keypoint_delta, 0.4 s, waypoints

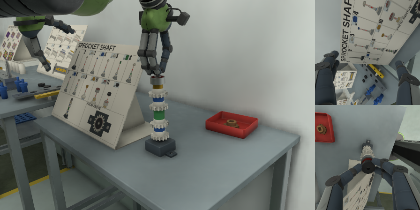R -4 124 661, -2 100 -2, -52 -2 -85, 21, tips 0 -19 145, 12 18 146, -12 20 146. L -322 87 880, 34 72 60, -35 69 -63, 126, tips 0 75 145, 12 -74 147, -12 -74 147. Base. Camera 350, -1 32 95, 100 4 0

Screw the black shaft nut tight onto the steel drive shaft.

R497499497506500479502502527t500515495i500489496m500486495 L500500500 B500500500
